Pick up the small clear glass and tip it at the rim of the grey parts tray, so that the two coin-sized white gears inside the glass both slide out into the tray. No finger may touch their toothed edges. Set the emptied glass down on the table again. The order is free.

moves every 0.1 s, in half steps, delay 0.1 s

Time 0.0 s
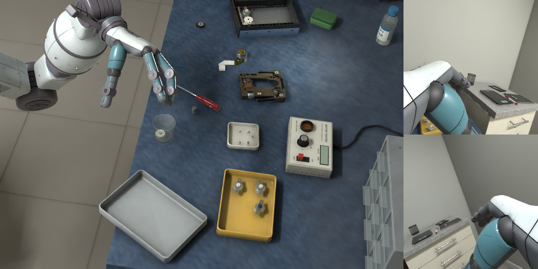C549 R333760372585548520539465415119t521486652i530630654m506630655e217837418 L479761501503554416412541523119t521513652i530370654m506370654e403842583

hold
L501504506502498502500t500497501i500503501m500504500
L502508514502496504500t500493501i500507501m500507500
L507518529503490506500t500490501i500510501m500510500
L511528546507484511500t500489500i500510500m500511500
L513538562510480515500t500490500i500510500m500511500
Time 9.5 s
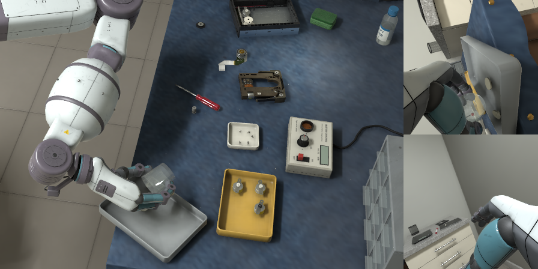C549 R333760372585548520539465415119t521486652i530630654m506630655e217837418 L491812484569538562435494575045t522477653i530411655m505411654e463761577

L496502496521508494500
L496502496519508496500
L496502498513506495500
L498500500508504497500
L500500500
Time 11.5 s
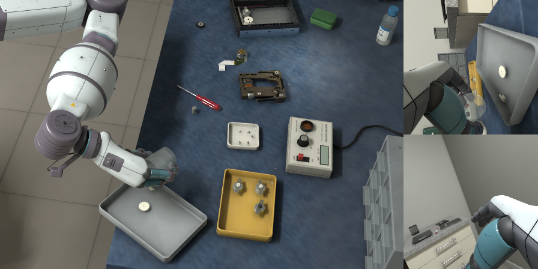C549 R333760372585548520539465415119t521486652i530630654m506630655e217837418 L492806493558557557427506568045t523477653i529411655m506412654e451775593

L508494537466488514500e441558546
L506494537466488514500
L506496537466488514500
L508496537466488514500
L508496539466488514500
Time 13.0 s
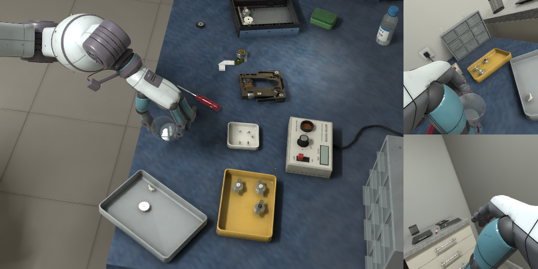C549 R333760372585548520539465415119t521486652i530630654m506630655e217837418 L496805520515598489405517526045t521477653i529411655m506412654e405822606

L506504539466488514500
L506508535466488514500
L505518529466488514500
L504530521468488515500
L503538512472490515500
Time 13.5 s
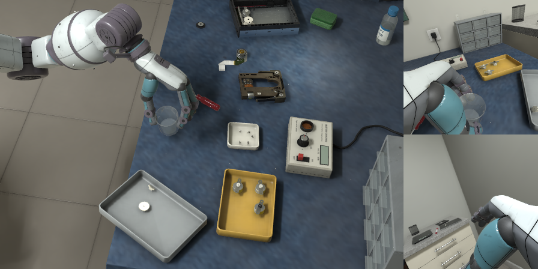C549 R333760372585548520539465415119t521486652i530630654m506630655e217837418 L496806527506593463401511512045t521477653i529411655m506412654e394833600

L501542506477492511500
L500536502483494508500
L500528502489496505500t501485498i500511498m501505499
L500516500t500495500i500504500m500502500
L500510500t500501500i500499500m500499500
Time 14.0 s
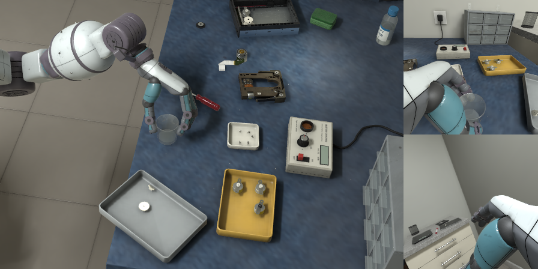C549 R333760372585548520539465415119t521486652i530630654m506630655e217837418 L497815529501582443400503503046t521477653i529411655m506412654e386842594

hold
Li500499500m500499500
Lt500501500m500499500
Lt500502500i499498500m500497500
Lm500498500
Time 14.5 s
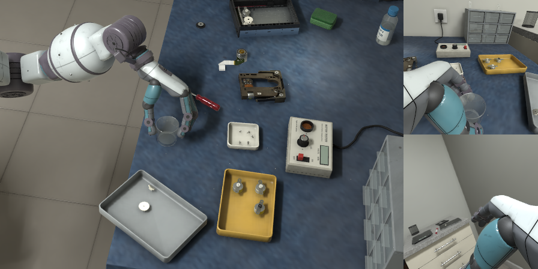C549 R333760372585548520539465415119t521486652i530630654m506630655e217837418 L497817529501582443400502503050t521480653i530409655m505410654e385842593

Lt500504500i500494500m500494500
Lt500505500i501493500m500493500
Lt500502500
hold
hold
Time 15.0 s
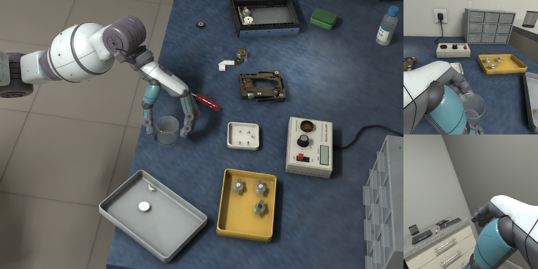C549 R333760372585548520539465415119t521486652i530630654m506630655e217837418 L497817529501582443400502503062t521484653i530402655m505402654e385842593

Lt500501500i500499500m500499500
L499494506t500504500i500496500m500495500
L499484512t500507500i500492500m500492500
L500466522t500510500i500490500m500490500
L501452530t500509500i500491500m501491500
L502436538
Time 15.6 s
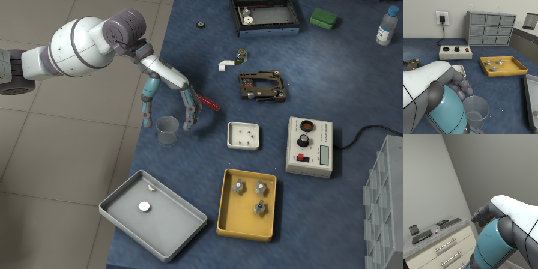C549 R333760372585548520539465415119t521486652i530630654m506630655e217837418 L496812532501582443400503502080t521492653i530392655m505392654e386841595

L499424542m500497500
L499418544
L499424542
L501442530
L502462518
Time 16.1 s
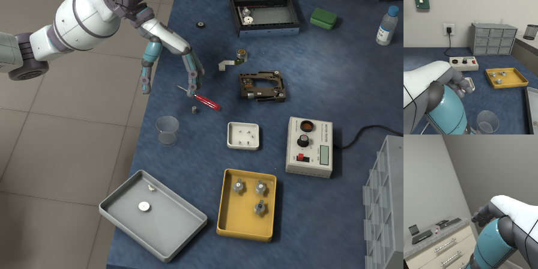C549 R333760372585548520539465415119t521486652i530630654m506630655e217837418 L496793543501582443400503502088t521496653i530388655m506388654e394832602

L501482508
hold
hold
L500500500
hold
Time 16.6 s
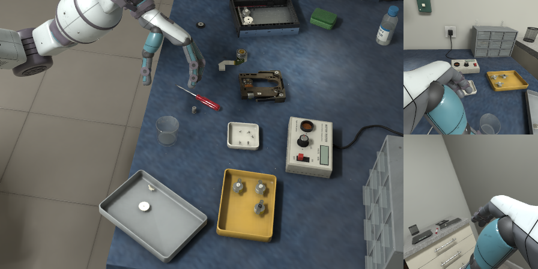C549 R333760372585548520539465415119t521486652i530630654m506630655e217837418 L496789545501582443400503503088t521496653i530388655m506388654e396829604

hold
hold
hold
hold
hold
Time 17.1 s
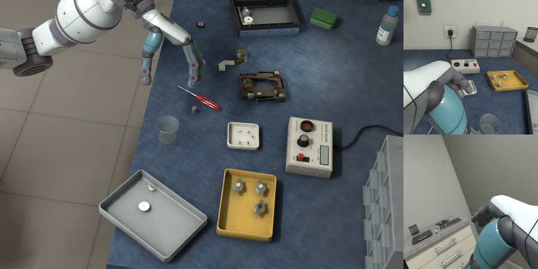C549 R333760372585548520539465415119t521486652i530630654m506630655e217837418 L496789545501582443400503503088t521496653i530388655m506388654e396829604

done
